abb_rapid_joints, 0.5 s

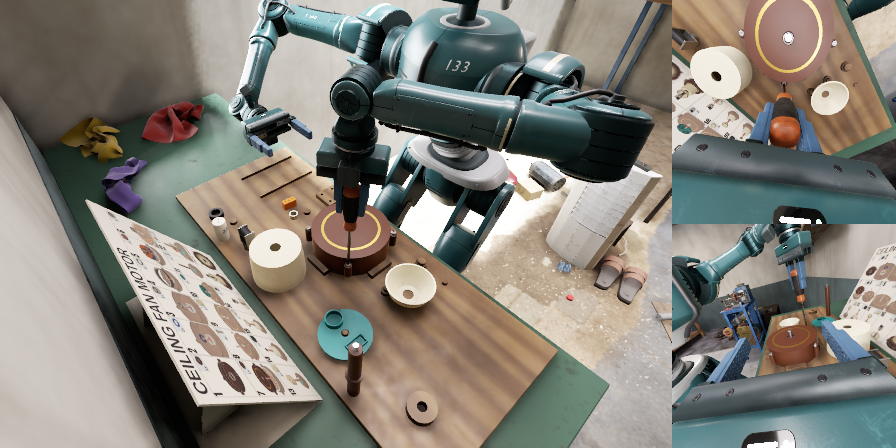R joints 110 72 -139 110 -163 -58 54, 382 -174 1010, 3 100 1, 100 -3 0, 100. L joints 113 32 -99 99 -72 90 -78, 448 109 1040, 3 0 -100, -59 81 -2, 29. Torso joints 360. Base. Camera 784 460 1485, -46 -54 -71, -75 66 -1
T_ROB_R: MoveAbsJ [110.4,72.3,-139.1,110.2,-162.6,-57.7,53.8], vmax, fine, tool0;
T_ROB_R: g_MoveTo 99.8;
T_ROB_L: MoveAbsJ [112.9,31.9,-98.7,99.3,-71.9,89.7,-78.1], vmax, fine, tool0;
T_ROB_L: g_MoveTo 28.9;
Set_torso [359.6];
Set_base [0.0,0.0,0.0];

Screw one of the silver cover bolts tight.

T_ROB_R: MoveAbsJ [110.5,72.2,-139.0,110.2,-162.6,-57.7,53.9], vmax, fine, tool0;
T_ROB_L: MoveAbsJ [108.2,33.5,-93.5,99.8,-74.7,92.6,-137.6], vmax, fine, tool0;
T_ROB_L: g_MoveTo 0.0;
Set_base [0.0,-0.1,0.0];
